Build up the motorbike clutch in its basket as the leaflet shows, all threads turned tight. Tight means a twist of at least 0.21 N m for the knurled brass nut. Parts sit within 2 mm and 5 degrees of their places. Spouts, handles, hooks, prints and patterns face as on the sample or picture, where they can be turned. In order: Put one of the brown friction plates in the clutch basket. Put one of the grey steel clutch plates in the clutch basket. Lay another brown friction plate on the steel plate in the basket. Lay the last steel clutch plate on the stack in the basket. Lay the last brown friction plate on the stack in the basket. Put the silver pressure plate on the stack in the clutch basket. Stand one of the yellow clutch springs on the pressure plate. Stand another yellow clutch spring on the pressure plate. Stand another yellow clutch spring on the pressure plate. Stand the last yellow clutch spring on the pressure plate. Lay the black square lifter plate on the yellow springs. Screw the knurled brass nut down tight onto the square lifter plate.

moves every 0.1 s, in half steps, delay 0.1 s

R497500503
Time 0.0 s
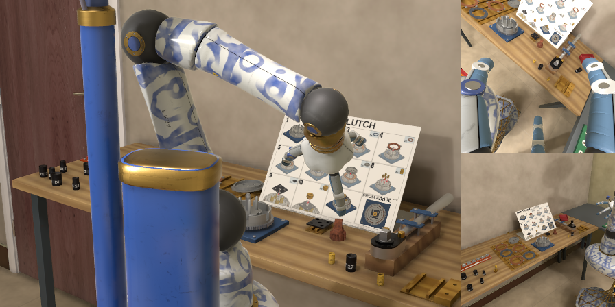C516 R548594548516563576594514470142t500418647i571541647m429541647e465532536

B501502500
B504507500
R498502505 B509514500
B514521500
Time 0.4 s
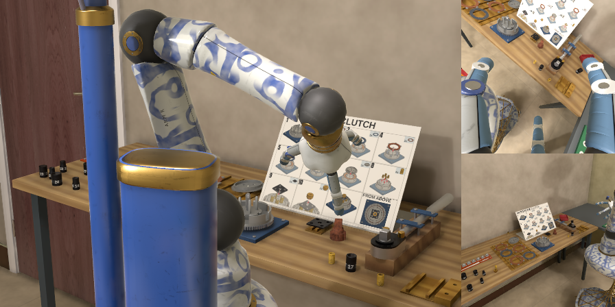C516 R546594550515562577594514470142t500418647i571541647m429541647e463532538

B518527500
B521533500
B525539499
B528544499
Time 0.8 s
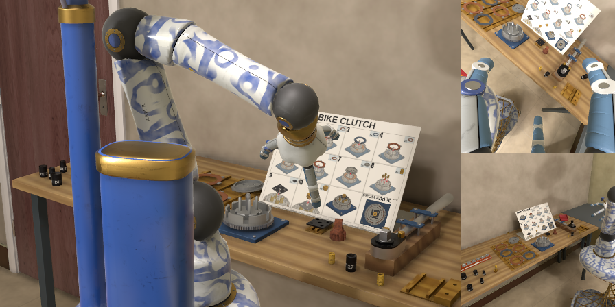C516 R537594561515562577594514470142t500418647i571541647m429541647e455531547

B531548500
B533552500
B535555500
B537557499
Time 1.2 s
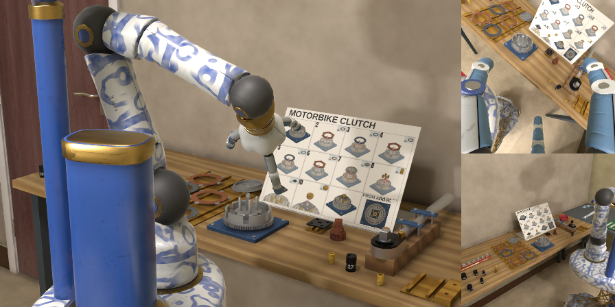C516 R516594583516562577594514469142t500418647i571541647m429541647e433531571

B538558499
B538558500
B538559499
B537558499
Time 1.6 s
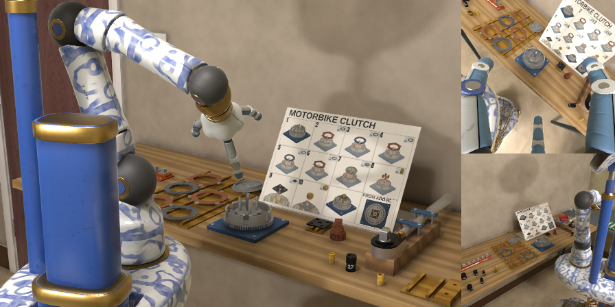C516 R500594606516563576594514469142t500418647i571541647m429541647e418531588

B534555500
B533551500
B531548500
B529544500
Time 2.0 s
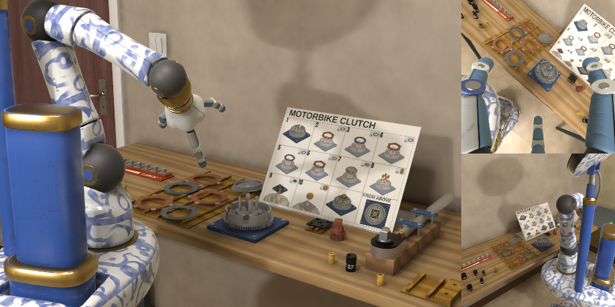C516 R480594624516563576594514469142t500418647i571541647m429541647e399531609

B525539500
B522533499
B518527499
B513521500
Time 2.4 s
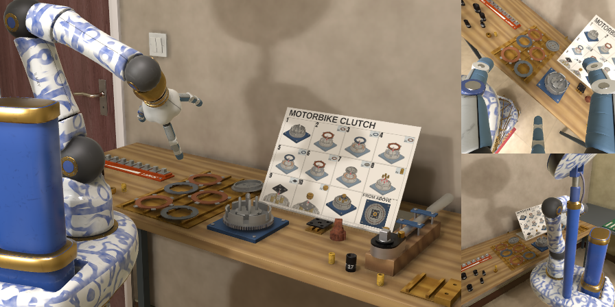C516 R465594640516563576594514469142t500418647i571541647m429541647e382531628

B509515500
B505508500
hold
hold
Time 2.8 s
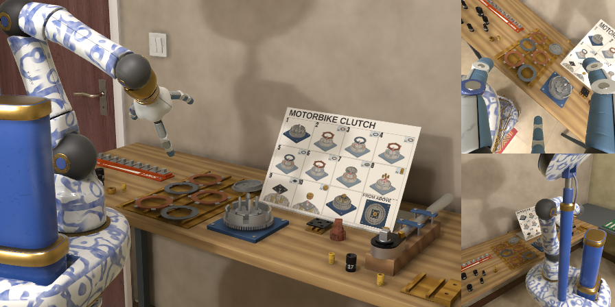C516 R462594644516563576594514469142t500418647i571541647m429541647e379531631

hold
hold
hold
Rt500495498i504503498m496503498
Rt500486492i513507493m487507493
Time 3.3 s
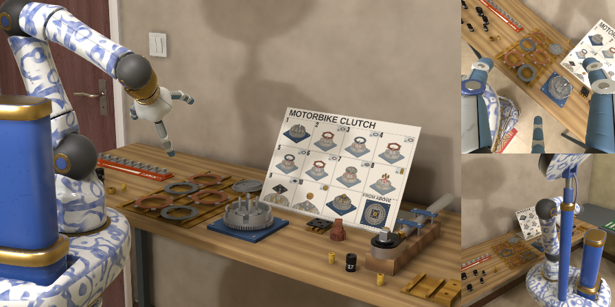C516 R462594643516563576594514469142t500418647i571541647m429541647e379531631

Rt500478485i520511486m480511486
Rt500478483i520511484m480511484
hold
Rt500494494
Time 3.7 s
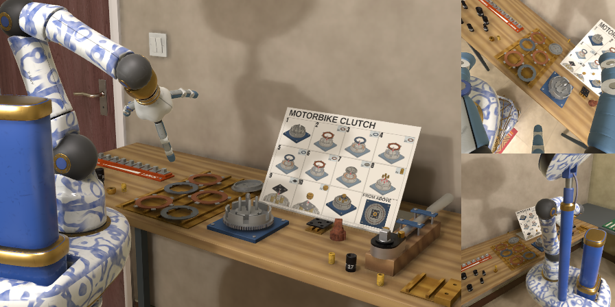C516 R462594643516563576594514469142t500394630i591552633m409552633e379531631

Ri503502497m497502497
hold
hold
R496504500498498501500
R493514499496496502500
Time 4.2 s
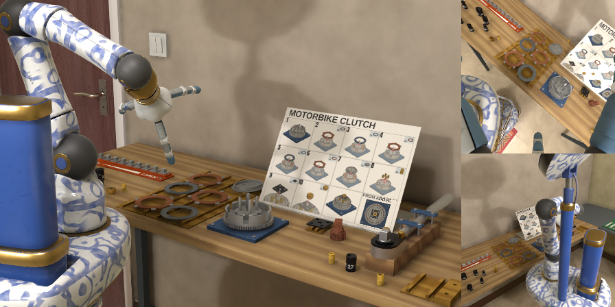C516 R462594643516563576594514469142t500391627i595555629m405555629e379531631

R491526500493490505500e532488477
R489538500488484507500e541486469
R486552498482480510500e547486468
R481562497479474511500e556486469
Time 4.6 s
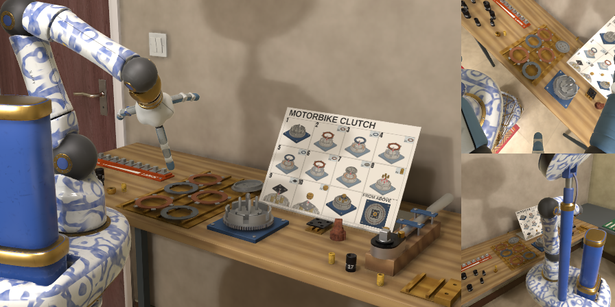C516 R461599644508567574596516475142t500391627i595555629m404555629e382530628

R479570496474466511500e567486468
R475578493467458510500e575486471
R472582491462450508500e580488482
R470580487459438505500e585490493
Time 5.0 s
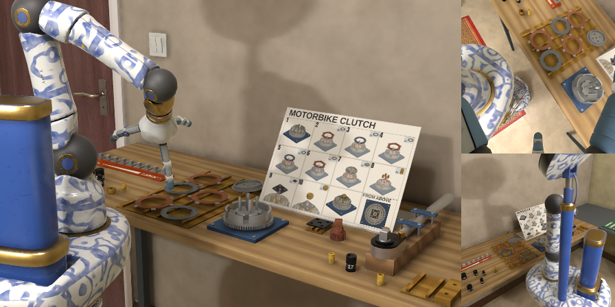C516 R455617643481582554598522501142t500391627i595555629m404555629e394527621

R472576482457424501500e586494506
R479568477455410496500e581498521
R493556479455396491500e574500533
R514542487455382487500
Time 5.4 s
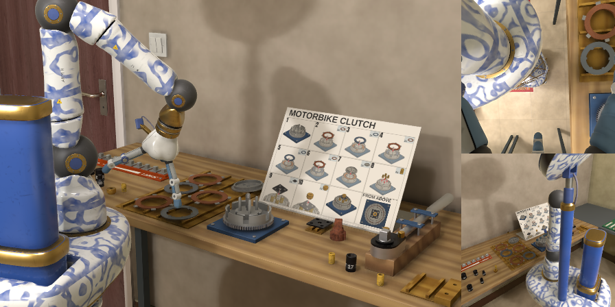C516 R451634637462592506581530550142t500391627i595555629m404555629e408527623

R536530506458376484500
R551520532463372481500
R558512562468370481500
R551508591473372483500e517510569
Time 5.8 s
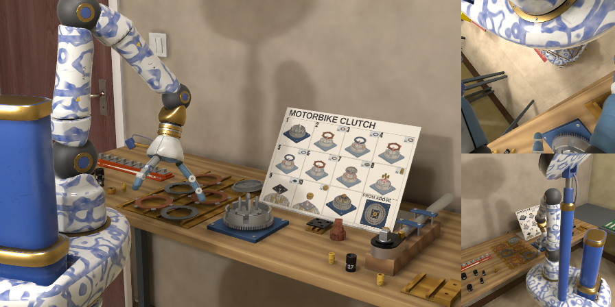C516 R459640639489590457524544586142t500391627i595555629m404555629e414527630

R536506617478376484500
R516504635480382485500
R492506641483390486500
R471508637486400489500e481512550
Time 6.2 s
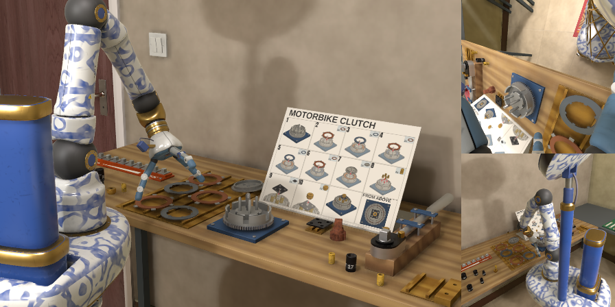C516 R469641668549578460448563558142t500391627i595555629m404555629e413530645

R453508628489412490500e475510542
R444508610492424491500e478510534
R445508588493438494500e483506525
R450506566496452495500
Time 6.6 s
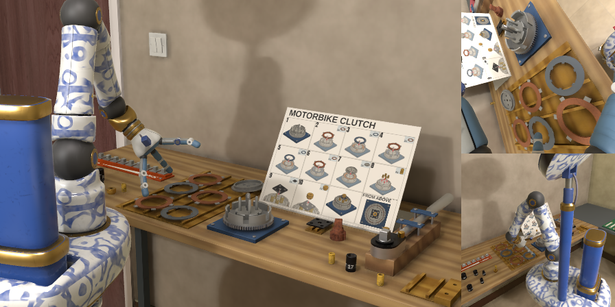C516 R460642694569571489430570515142t500391627i595555629m404555629e408531652

R462504543498468496500
R478502520499482498500
R492502506
hold
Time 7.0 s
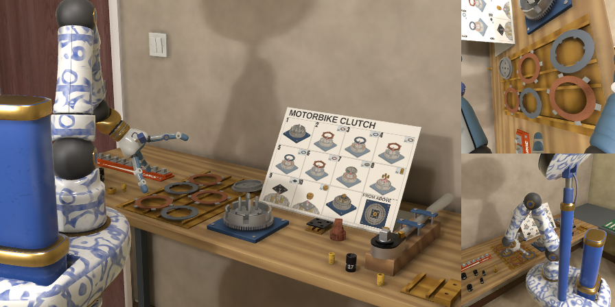C516 R452643705572569506431572493142t500391627i595555629m404555629e406532654

hold
R497500499
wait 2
R495502498
hold
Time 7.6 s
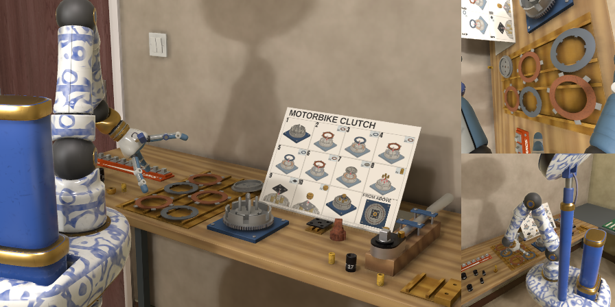C516 R452643705572570506431572494142t500391627i595555629m404555629e406532654

R497500497
hold
hold
R496506500t500504503i497498503m503498503
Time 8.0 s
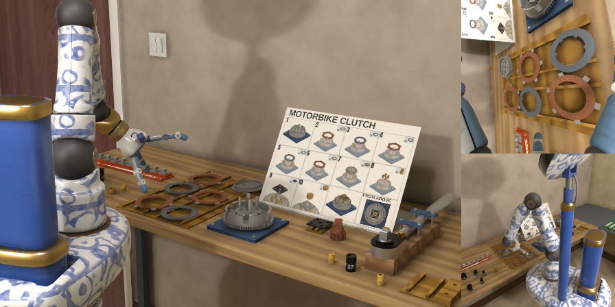C516 R452643705572570506431572494142t500391627i595555629m404555629e405532654

R496512502t500509508i491495506m509495506
R497514503t500512509i489494508m511494508
R496514502t500512509i490494507m510494507
R496514502t500512509i490494508m510494508
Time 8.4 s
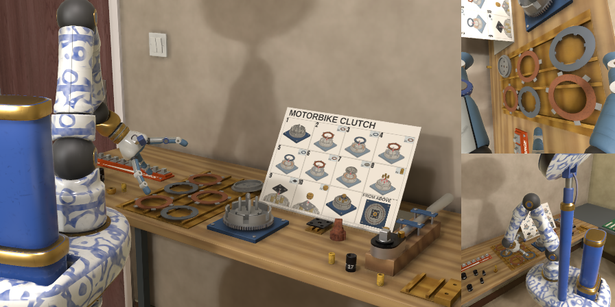C516 R452646706572570506431572494142t500403636i585549636m415549636e405533657

R496512502t500509507i495497504m505497504
R496512502t500503502i496498503m504498503
R496514502t500499499
R496514502t500502500i494497503m506497503
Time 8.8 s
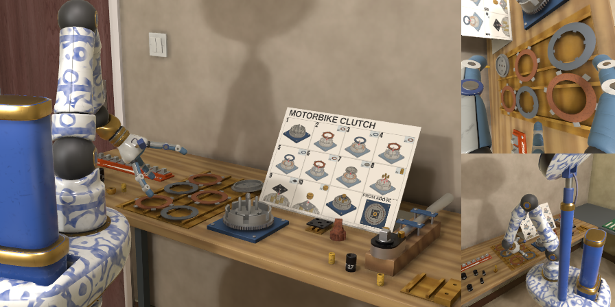C516 R452648706572570506431572494142t500410642i580546641m420546641e405534659

R496514502t500501500i498499501m502499501
R496514502i499499501m501499501
R497512503502500499500t500501501i497498502m503498502
R496512502
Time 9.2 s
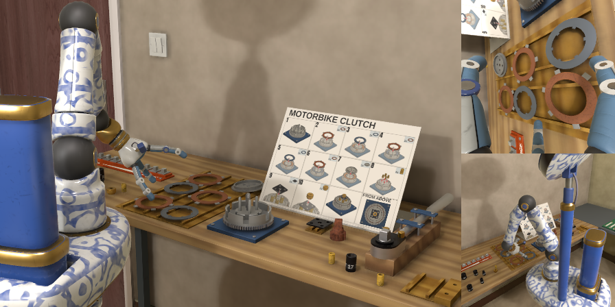C516 R451651707572569506431572494142t500411642i577544642m423544642e405535662

R496514502t500499500i501501500m499501500
R496514502t500503502i497498502m503498502
R496514502t500499500i501501499m499501499
R496514502t500500501i501500500m499500500
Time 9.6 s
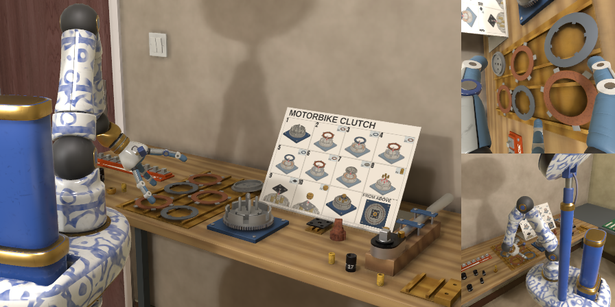C516 R451654708572569507431572494142t500413644i574543644m426543644e405537666

R496516502499500498500t500499500i502501499m498501499
R497522499
R497526499
R497526499
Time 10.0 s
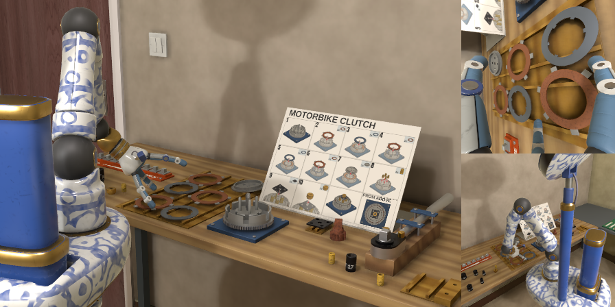C516 R451658708572569506432573494142t500412644i576544643m424544643e404540670

R497522499t500506503i498499502m502499502
R497516499t500508503i493496503m507496503
R497508499
R497504499m505498502
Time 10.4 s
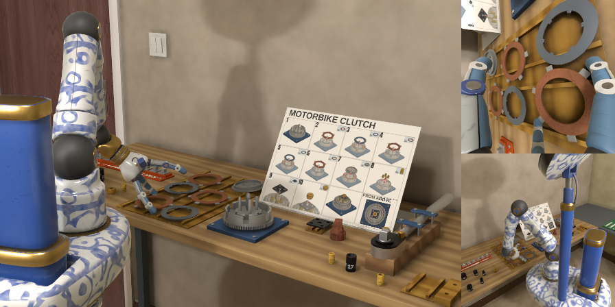C516 R451662708572569507431573494142t500419646i571541646m428541645e404542673

Rt500500501i498499501
Rt500501500m502500501
Rt500502500
Rt500501500i495498502m505499502
Rt500502501i492496503m508497503
hold
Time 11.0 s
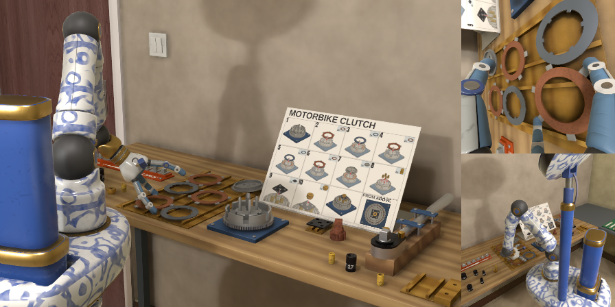C516 R451662708572569507431572494142t500421647i571540646m428540646e404542673

Rm508497503
hold
hold
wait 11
R497490499
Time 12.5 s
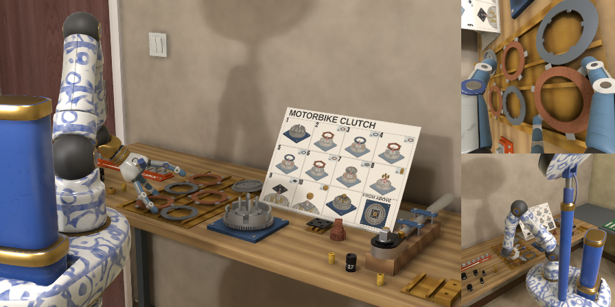C516 R451662708572569507431573494142t500422648i571538647m429538647e404542674

R497474497
R506454493500504500500
R516438486500506500500
R537434475501506502500
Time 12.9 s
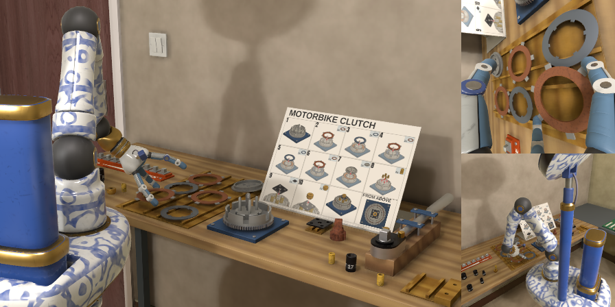C516 R453654707572569505431572495142t500422648i571538647m429538647e405539668

R557440462501506502500
R569448454500508500500
R573458453499508498500
R577470451499508498500
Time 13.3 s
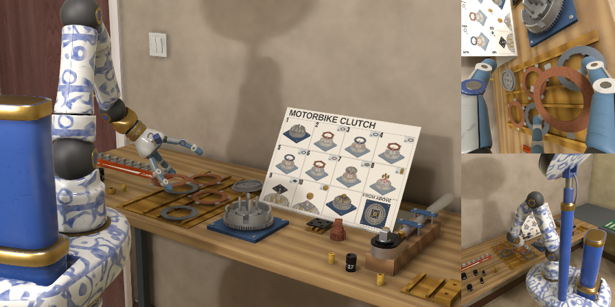C516 R469640698572570501430572499142t500422648i571538647m429538647e410530649

R580480448500508500500
R580490448502506499500
R580496448502506499500
R582500449499508498500
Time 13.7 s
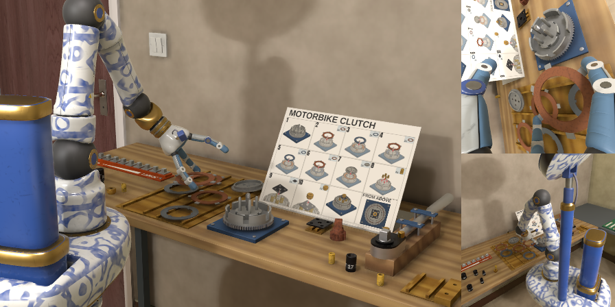C516 R485637688571570499430571502142t500422648i571538647m429538647e412529643

R584502448499508498500
R582502449500506500500
R580500449502506499500
R575502452501506497500
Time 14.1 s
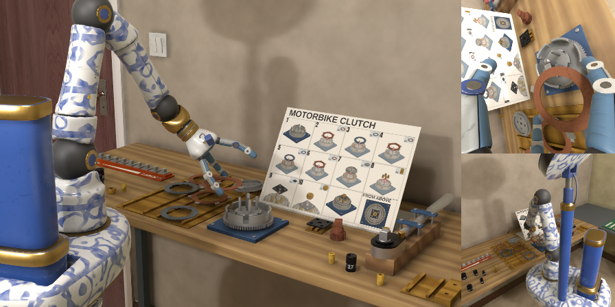C516 R505637676571570494430571506142t500422648i571538647m429538647e417530644

R565504458501506497500
R545504469
R525504482499502498500
R509504492
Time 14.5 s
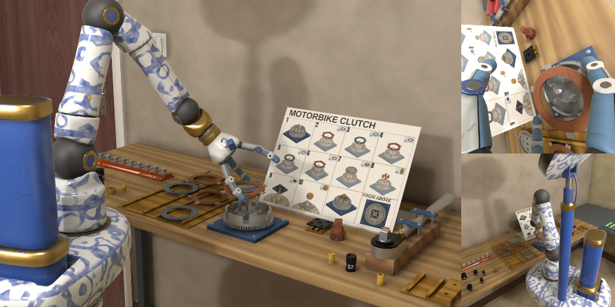C516 R518638668571570492431572508142t500422648i571538647m429538647e424531647

hold
hold
hold
hold
hold
